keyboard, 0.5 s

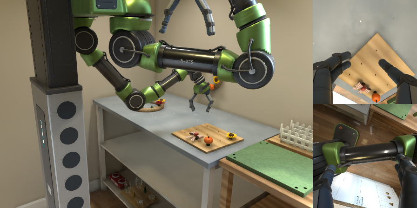R 86 21 807, -1 100 0, 90 1 -44, 126, tips 0 -75 146, 12 74 147, -12 74 147. L 246 457 1400, -1 100 0, 96 1 -29, 60, tips 0 39 146, 12 -38 147, -12 -38 147. Base. Camera 1371, 0 30 96, 100 -1 0

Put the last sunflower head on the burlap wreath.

L> d74 f2 s97 e1
